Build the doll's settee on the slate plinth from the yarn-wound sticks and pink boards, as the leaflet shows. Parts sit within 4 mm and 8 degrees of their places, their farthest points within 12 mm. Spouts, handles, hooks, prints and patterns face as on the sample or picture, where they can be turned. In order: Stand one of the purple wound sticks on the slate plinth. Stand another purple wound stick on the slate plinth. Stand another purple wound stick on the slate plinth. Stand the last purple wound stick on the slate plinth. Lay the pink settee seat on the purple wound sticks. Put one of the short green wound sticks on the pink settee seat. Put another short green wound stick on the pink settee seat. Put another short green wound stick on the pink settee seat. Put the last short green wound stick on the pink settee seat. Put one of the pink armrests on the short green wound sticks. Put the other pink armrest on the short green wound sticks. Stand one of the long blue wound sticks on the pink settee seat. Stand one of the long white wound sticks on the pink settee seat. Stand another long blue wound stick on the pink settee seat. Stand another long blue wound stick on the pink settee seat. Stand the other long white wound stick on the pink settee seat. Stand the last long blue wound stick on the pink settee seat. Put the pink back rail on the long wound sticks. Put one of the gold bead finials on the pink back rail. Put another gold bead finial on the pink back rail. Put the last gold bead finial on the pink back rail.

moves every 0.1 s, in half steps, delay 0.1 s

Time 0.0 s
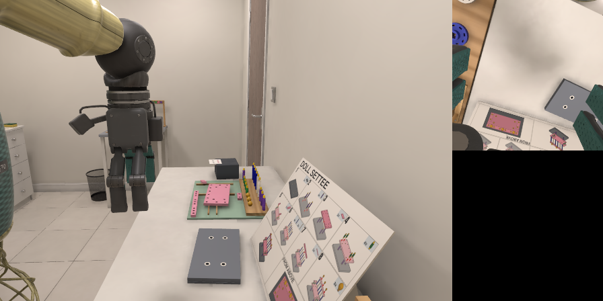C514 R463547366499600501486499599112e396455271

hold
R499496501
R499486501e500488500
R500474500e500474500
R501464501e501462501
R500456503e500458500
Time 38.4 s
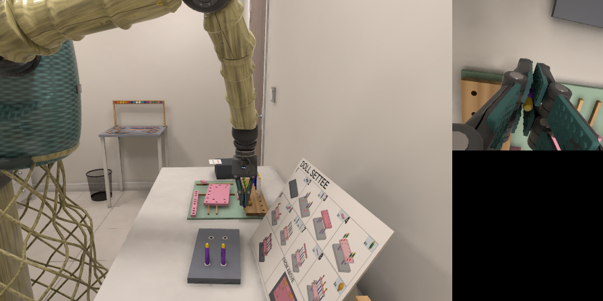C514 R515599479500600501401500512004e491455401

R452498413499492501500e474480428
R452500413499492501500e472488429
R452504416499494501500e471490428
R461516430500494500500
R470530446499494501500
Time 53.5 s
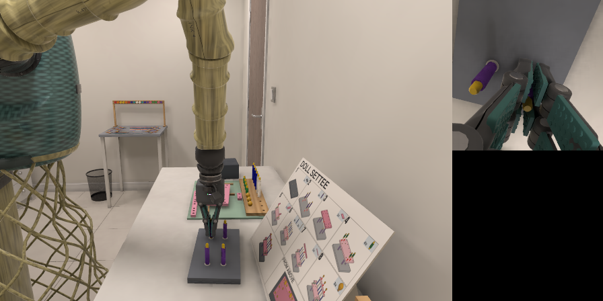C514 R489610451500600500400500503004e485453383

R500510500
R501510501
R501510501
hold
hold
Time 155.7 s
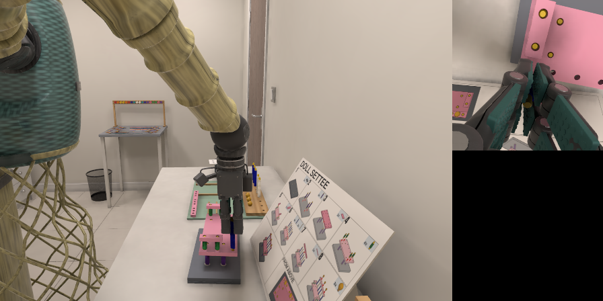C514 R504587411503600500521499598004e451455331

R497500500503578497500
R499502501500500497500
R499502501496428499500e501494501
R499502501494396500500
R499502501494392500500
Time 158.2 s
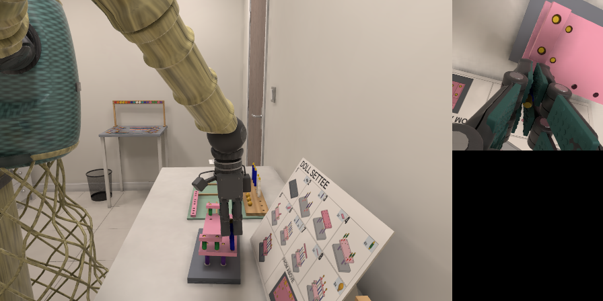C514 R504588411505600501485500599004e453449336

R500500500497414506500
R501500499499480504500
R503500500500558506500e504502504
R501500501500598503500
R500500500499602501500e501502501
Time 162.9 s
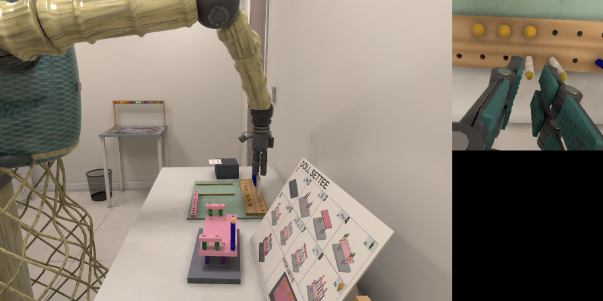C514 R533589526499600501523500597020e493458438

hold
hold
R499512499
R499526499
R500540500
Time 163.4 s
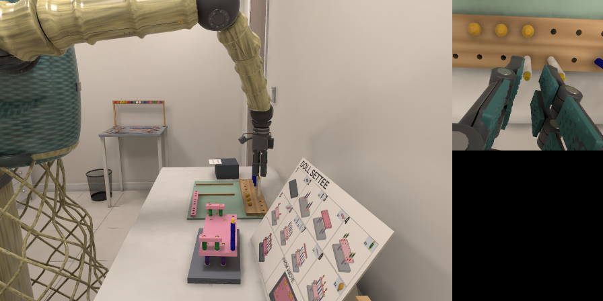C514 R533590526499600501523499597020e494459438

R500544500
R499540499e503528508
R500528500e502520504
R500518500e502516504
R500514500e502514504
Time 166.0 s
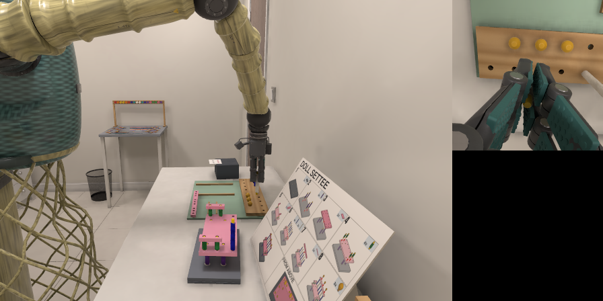C514 R528590509499600501520499598004e493453425

R471484404499494501500e483470414
R472484402499494501500e480472417
R471484401e476472416
R471484401499496501500e473476416
R472484402499494501500e469476415
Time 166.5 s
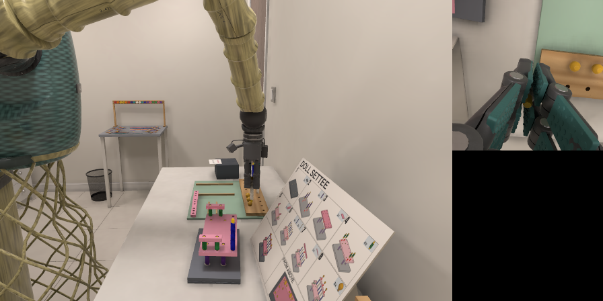C514 R521586482500600501515499599004e488445401

R471484404499494501500e466480415
R471484404499496501500e463482413
R472484402500494500500e457482413
R472484402500494500500e453486412
R471484404499494501500e450490412
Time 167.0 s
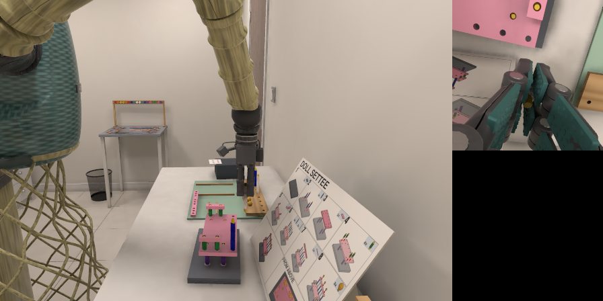C514 R514582455500600501510499600004e478439377

R471484404e446492414
R472486402497496500500e442494415
R473490405497494500500e441500417
R476504422
R483520441499496501500
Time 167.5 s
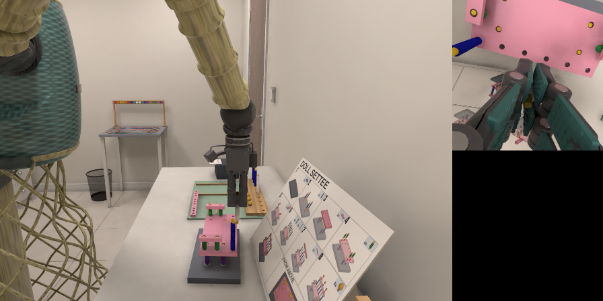C514 R507578429500600501505499600004e463437353

R491530468
R497528489
R499516499
R501504501
hold
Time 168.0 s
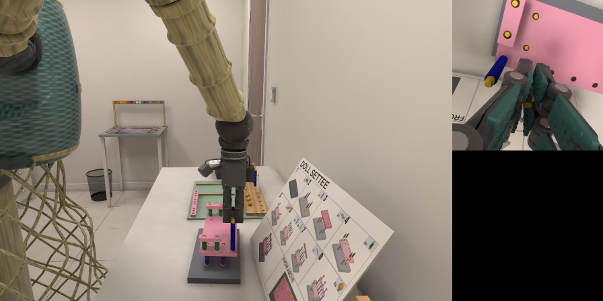C514 R505584420499600500503500600004e461440348

hold
R499504501
R500506503
R500506503
R499504501
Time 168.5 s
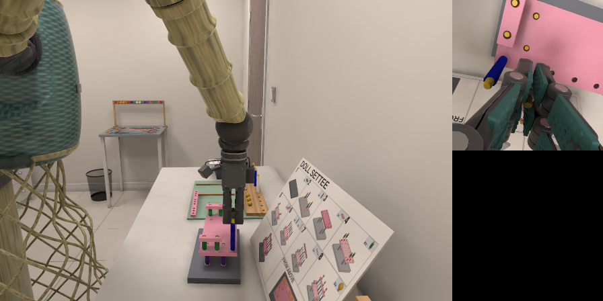C514 R505585420499600500503500600004e462441349

hold
R500502500501506499500e497506494
R500502500501542499500e498504496
R499502501500582500500e501500501
R500500503500600500500
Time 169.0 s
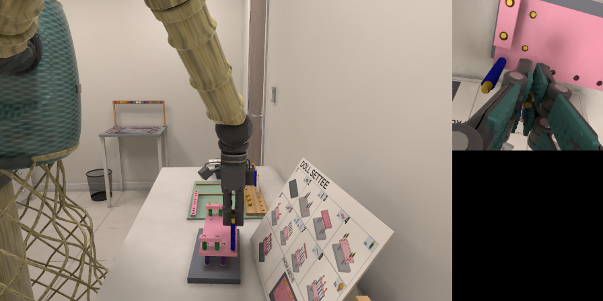C514 R505586420500600501516499599004e462441348

R499500501500596500500e502496504
R500500500500534500500
R500500500500454500500e500504497
R500500500500408500500e498506496
R499502501500398500500e498508496
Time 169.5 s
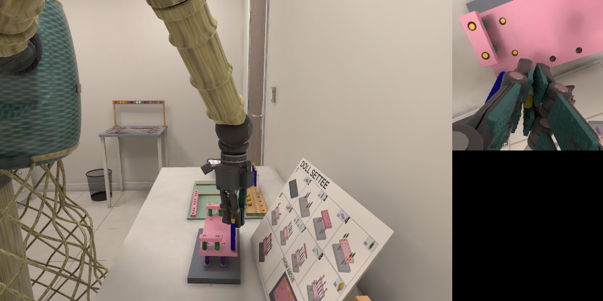C514 R505586420500600501554500584004e462441349

R499502501499396499500e498506496
R499502501499394499500e500504497
R499500501499392499500e500504497
R499500501499392499500
R499500501500444497500
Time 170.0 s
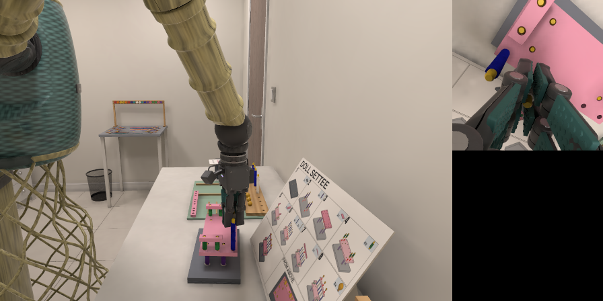C514 R505586420500600500460500592004e462442348

R499502501500528497500e497502494
R499502501501582499500
R500502500501596499500e498502496
R499502501503598497500
R497502500503600497500
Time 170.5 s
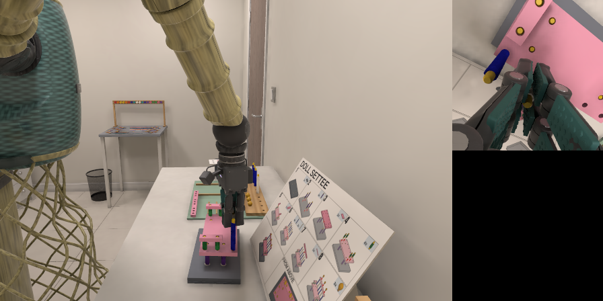C514 R505587420502600500481500598004e462442348

R497502500504600498500e497504494
R499502501504598498500
R499502501504592498500e498508496
R499502501501530499500
R499502501497450497500e501500501
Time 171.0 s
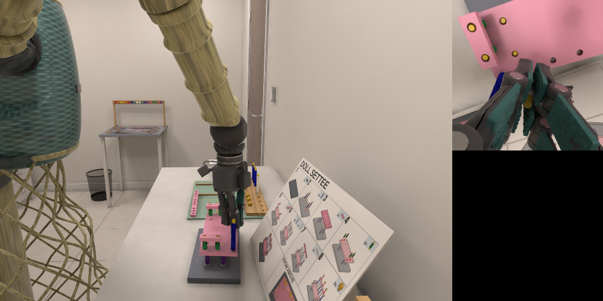C514 R505587420504600500565497576004e461443347

R499502501494404497500e503496506
R499502501493392499500e505490510
R499500501494392500500e503490508
R499500501494394500500
R499502501494396500500e505490510
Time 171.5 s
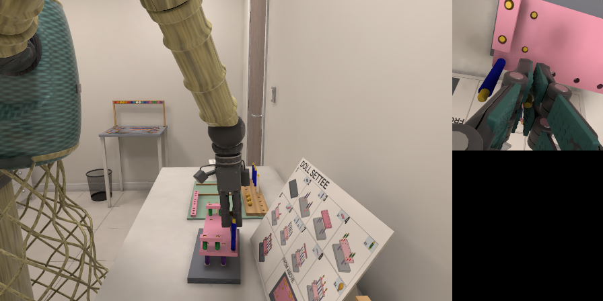C514 R504587420506600500496500600004e462441348

R499502501494398500500e505494510
R499502501497450500500
R500502500500532500500e501506499
R500502500504586501500
R499502501507602501500e495512488
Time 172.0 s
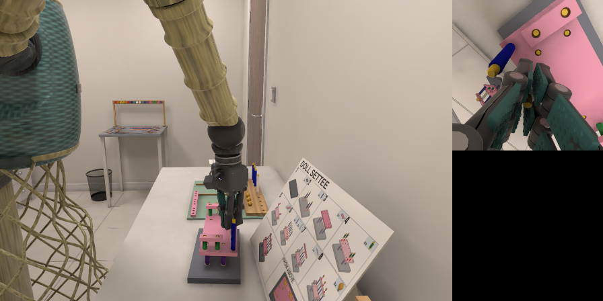C514 R504587420506600500448503585004e463440350

R499502501506606500500
R499502501506604500500e495514488
R499502501506604500500
R499502501507604498500e495516488
R499500501506578500500
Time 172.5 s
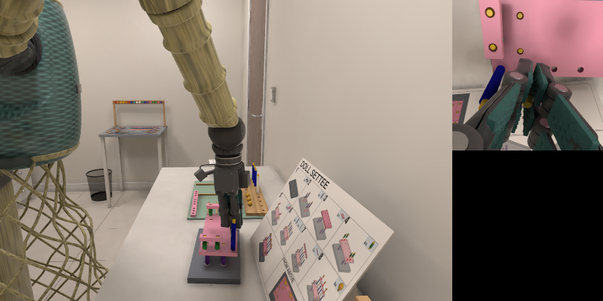C514 R504588420505600500539498592004e462443348

R500500500500502500500
R501500501497432500500e503496506
R500500503494402500500e503494506
R499500501494398500500
R500500500494402503500e505492510
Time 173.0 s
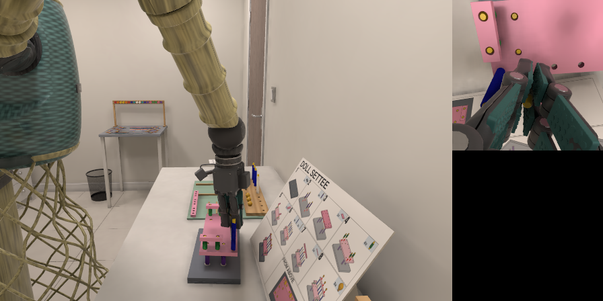C514 R504588421506600500529498596004e462443347

R501500501494404503500
R501500501496406504500e505496507
R501500501496406504500e503500503
R501500501499444504500
R501500501500522506500
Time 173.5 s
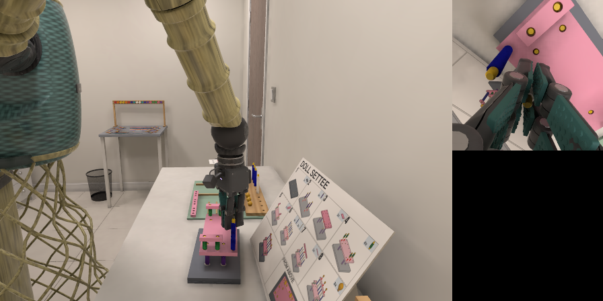C514 R505588421503600500444501583004e463441350

R501500501502582504500
R501500501500602503500e503498506
R500498500500588500500
R500498500500548500500
hold
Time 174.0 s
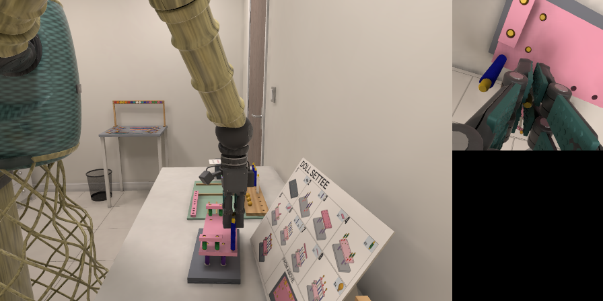C514 R505588421500600500497500600004e464440351

hold
R499500501500500500514
hold
hold
hold
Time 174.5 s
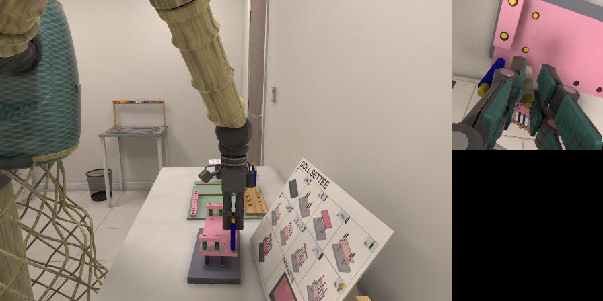C514 R505588421499600500503500600020e464440352

hold
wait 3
R499482501
R499462501e482484487
R500436503e471474479
R502422510e468466482
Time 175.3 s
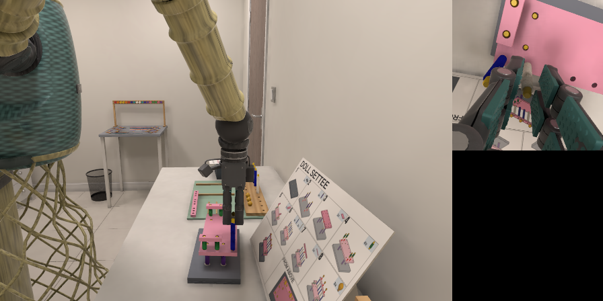C514 R505583421499600501503499600020e462438350

R506430535500502500500e489464506
R512448562e516470536
R519474587497504500500e543480566
R524494602
R524506608500504500500
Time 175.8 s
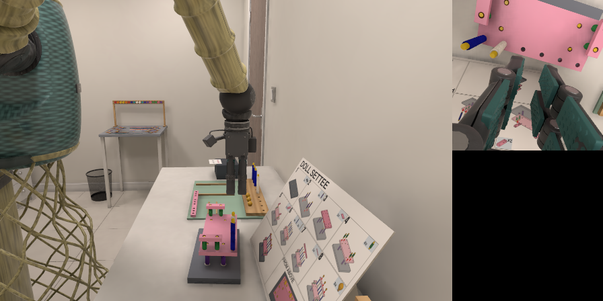C514 R508569435500600500505500600020e462430355

R522512606503506500500e557502592
R522514606503506500500e553510591
R522514606501504499500e550514594
R524514608500504500500e546516593
R524514608500504500500e541518591
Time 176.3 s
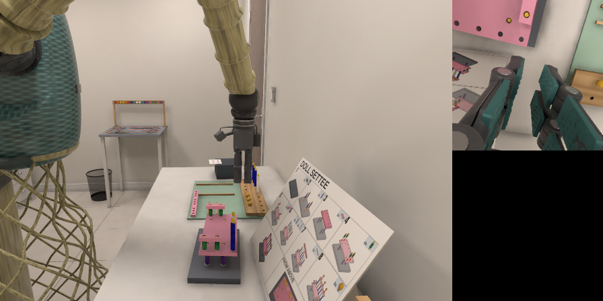C514 R514572464499600500509500600020e477431382

R522516606501504499500e537520593
R524516605501506499500e533522592
R524514605e529524591
R525514606501504499500e524528589
R524516605501504499500e521530587
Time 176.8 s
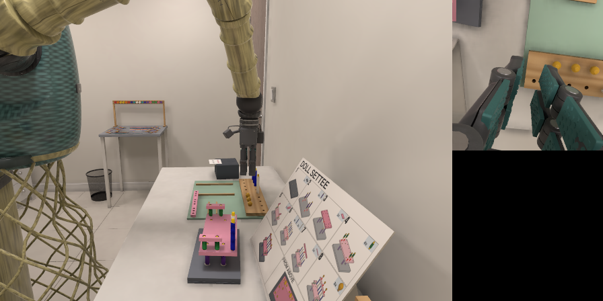C514 R519577493499600500514500599020e487437408

R522514606501506499500e519532587
R522514606e514532588
R522516606501504499500e512538589
R524514605501504499500e509540586
R524514605501506499500e504540588
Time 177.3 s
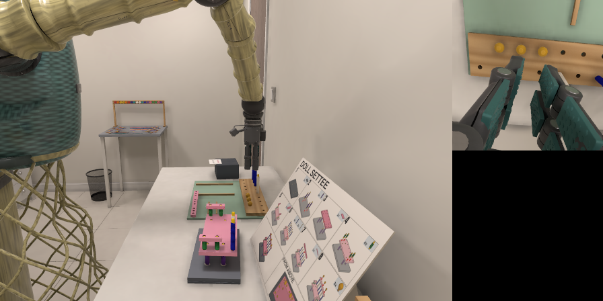C514 R525581522499600500518500598020e491446432

R524514605e500542589
R524516605501504499500e497548587
R523516599501504499500e496552582
R520520585501504499500
R513524557
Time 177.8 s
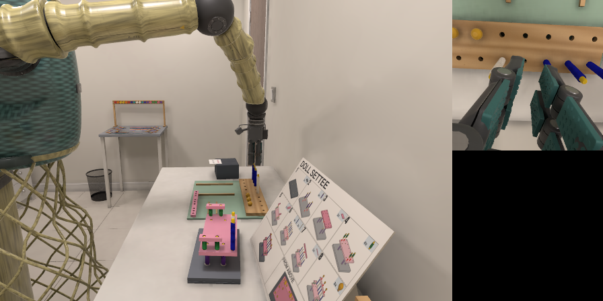C514 R530585550498600500522500598020e491459456

R507524531501502499500
R505514510
hold
R500500497
hold
